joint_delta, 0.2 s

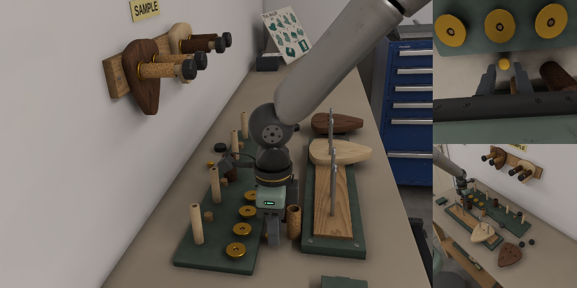R joints -38 36 -19 105 16 42 10, 506 202 23, 0 0 -100, 1 -100 0, 28. Torso joints 533. Base. Camera 430 763 482, 27 -87 -42, -96 -26 -9

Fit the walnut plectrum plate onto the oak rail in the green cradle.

R497480493496490523505500 B500500500
